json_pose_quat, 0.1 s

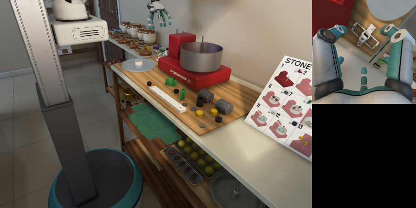R 674 295 1091, 5 -30 -95, 44 87 -24, 126, tips 0 -72 147, 67 -22 147, 41 57 147, -42 58 147, -68 -22 147. Base. Camera -114 -933 1347, 45 72 -53, 85 -52 0
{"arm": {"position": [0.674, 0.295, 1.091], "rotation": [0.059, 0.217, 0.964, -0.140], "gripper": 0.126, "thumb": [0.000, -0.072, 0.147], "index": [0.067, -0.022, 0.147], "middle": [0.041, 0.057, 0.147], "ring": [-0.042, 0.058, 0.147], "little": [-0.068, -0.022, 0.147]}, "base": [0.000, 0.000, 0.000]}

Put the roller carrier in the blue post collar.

{"arm": {"position": [0.684, 0.284, 1.062], "rotation": [0.032, 0.356, 0.927, -0.112], "gripper": 0.110, "thumb": [0.000, -0.067, 0.147], "index": [0.057, -0.018, 0.147], "middle": [0.035, 0.048, 0.147], "ring": [-0.036, 0.049, 0.147], "little": [-0.058, -0.019, 0.147]}}
